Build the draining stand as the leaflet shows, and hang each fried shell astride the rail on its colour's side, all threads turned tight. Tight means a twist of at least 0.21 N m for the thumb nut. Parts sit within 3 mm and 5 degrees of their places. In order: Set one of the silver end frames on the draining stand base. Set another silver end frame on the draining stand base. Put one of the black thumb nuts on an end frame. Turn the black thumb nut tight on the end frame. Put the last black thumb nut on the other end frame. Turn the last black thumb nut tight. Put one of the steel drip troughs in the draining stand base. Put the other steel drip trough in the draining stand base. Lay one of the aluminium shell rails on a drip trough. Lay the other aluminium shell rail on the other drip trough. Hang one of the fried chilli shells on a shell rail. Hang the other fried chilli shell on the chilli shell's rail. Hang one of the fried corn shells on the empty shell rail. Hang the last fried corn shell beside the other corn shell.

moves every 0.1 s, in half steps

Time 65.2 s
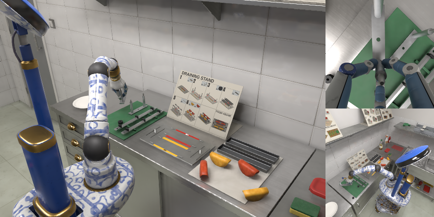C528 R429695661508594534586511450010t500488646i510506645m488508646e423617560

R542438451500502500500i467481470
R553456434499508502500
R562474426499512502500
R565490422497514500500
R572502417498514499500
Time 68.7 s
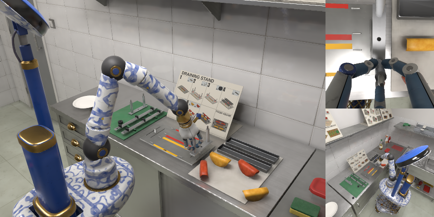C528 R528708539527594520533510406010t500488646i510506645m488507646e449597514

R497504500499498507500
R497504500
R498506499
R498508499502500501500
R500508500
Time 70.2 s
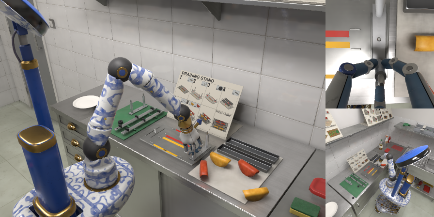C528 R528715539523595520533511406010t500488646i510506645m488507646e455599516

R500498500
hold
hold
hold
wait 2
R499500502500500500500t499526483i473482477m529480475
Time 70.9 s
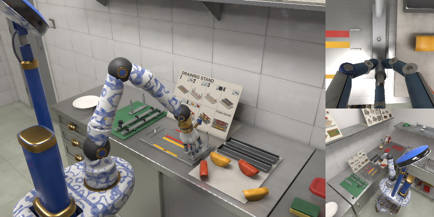C528 R528715539523595520533511406010t500488646i510506645m488507646e455599516

Rt500512494i487492492m513490492
Rt500499500i500500501m500500501
Rt500499500i501500500m499500500
Rt500499500i501500500m499501500
Rt500499499i501501499m499501499
Rt500496499i503502499m496502499
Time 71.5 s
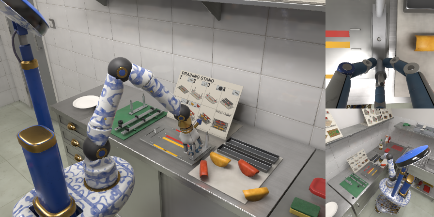C528 R528715539523595520533511406015t500485647i512507646m486509647e455599516

Rt500489500i510505500m490505500
Ri510505500
Ri507504501m495502501
hold
hold
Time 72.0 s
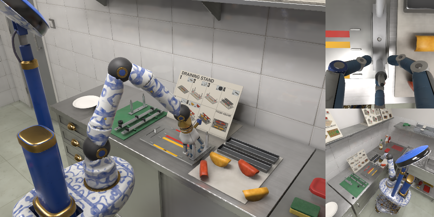C528 R528715539523595520533511406036t500474647i522513646m477513647e455599516

R500484500
R500468500
R500446500
R499432502
R491424511
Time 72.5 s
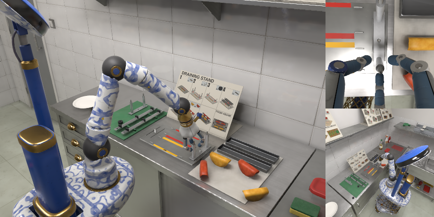C528 R528707539523595520533512406036t500474647i522513647m477513647e449597514

R482422522
R470432540500498500500
R459444557500496500500
R451460568499492502500
R444474576499490502500
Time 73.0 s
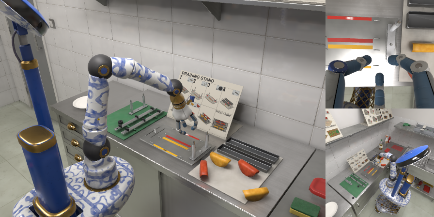C528 R519689551523595520536511407036t500474647i522513647m477513647e437593509

R442486582502490501500
R440494585502488501500
R437500585502488501500
R436504587502488501500
R434506588502488501500
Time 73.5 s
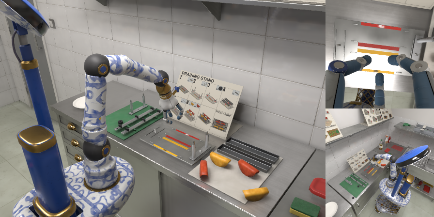C528 R503687573521595523545511411036t500474647i522513647m477513647e434593511

R437506588502488501500
R437506588502486501500
R436506587502486501500
R436506587503486500500
R436506587503486500500
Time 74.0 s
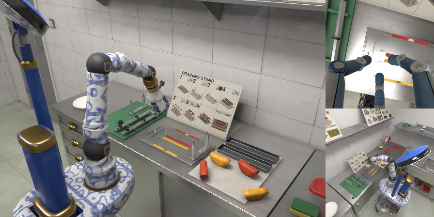C528 R488689594518595525554512417036t500474647i522513647m477513647e434595519

R436504587503488500500
R437504588503488500500
R436506587503486500500
R437506585503486500500
R437504585503488500500
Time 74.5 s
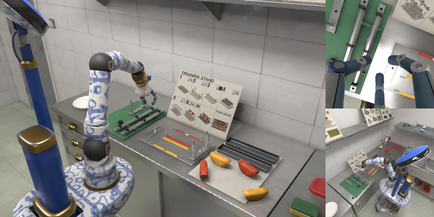C528 R470690620515595528565512425036t500474647i522513647m477513647e433599532

R437504588503488500500
R437506588503488500500
R437508585503490500500
R441508581503490500500
R442508579503490500500
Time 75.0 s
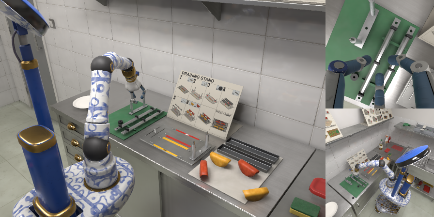C528 R453692643512595530572513431036t500474647i522513647m477513647e430608548

R447512573503492500500
R453516565503494500500
R465516547503496500500
R480516528
R491510511
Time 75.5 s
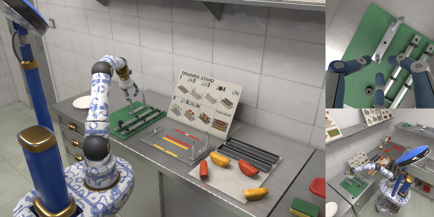C528 R443696658511594531575513435036t500474647i522513647m477513647e427617559

hold
hold
hold
R502498501
R502500501
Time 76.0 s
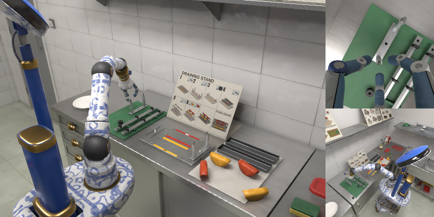C528 R442697658511594532575513435036t500474647i522513647m477513647e427617560

R500512500
R500526500
R502542501
R502552501
R500558500
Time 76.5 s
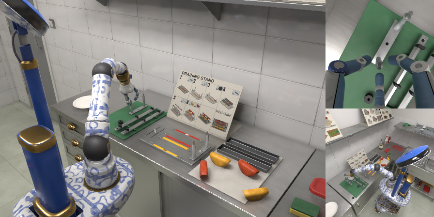C528 R443705659511594532575513435036t500474647i522513647m477513647e427620562

R500556500
R501546498
R501532498
R500516500
R500506500
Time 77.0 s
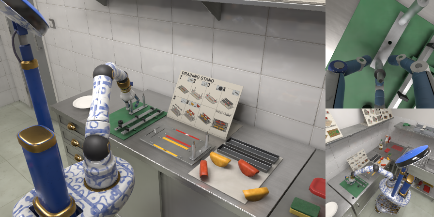C528 R443715659511594532575513435036t500474647i522513647m477513647e427623564

hold
hold
Rt500503500i498499500m503499500
Rt500505500i496497500m505498500
Rt500505500m505497500
Rt500505500i496497500m505497500
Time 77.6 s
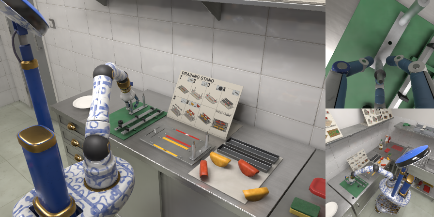C528 R443715659511594532575513435027t500479647i519511647m482511647e427623564

Rt500505500i496498500m505497500
Rt500505500i496498500m505497500
Rt500505500i495498500m505497500
Rt500505500i496498500m501499500
Rt500501500i495497500m500500499
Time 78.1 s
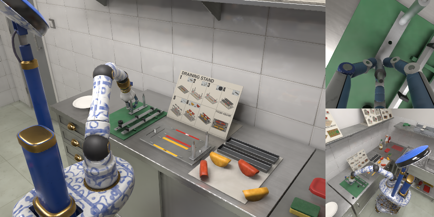C528 R443715659511594532575513435015t500485647i513508647m486509648e427623564

Ri495497500
Rt500502499i499499499m502499499
Rt500514493i486492491m516490491
Rt500523487i476486481m527484482
Rt500523486i474485480m528484480
R500496500t500522487m527484481
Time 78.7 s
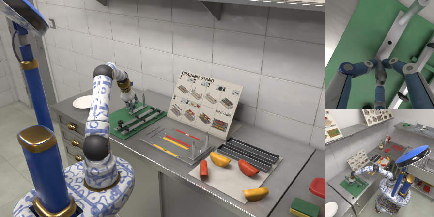C528 R443716659511594532575513435011t500487646i511506646m488508646e427623565

R501484498i474485480m527483480
R503468493t500522487i473484479
R510452472t500523486i473484478m528483479
R520444449t500524485i471483476m530482477
R531450430t500527482i468482472m533480473
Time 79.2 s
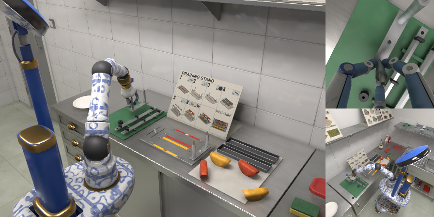C528 R445707653511594532575513435010t500488646i510506646m488508646e428616558

R535464418t500529480i466480468m534479469
R540476409i466480469
R540482402
R543488399
R543492399
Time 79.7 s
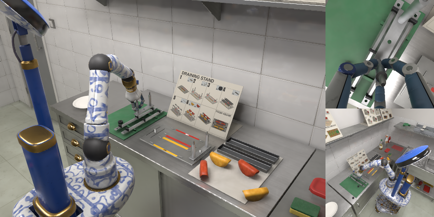C528 R455701629511594533575514435010t500488646i510506646m488508646e431602539

R543496399
R543500399
R543502399497500500500
R541506404
R539514413
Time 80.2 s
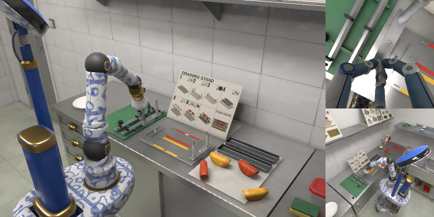C528 R467701601511594532575514435010t500488646i510506646m488508646e432595521

R533522424
R524526448
R513524472
R506516489
hold
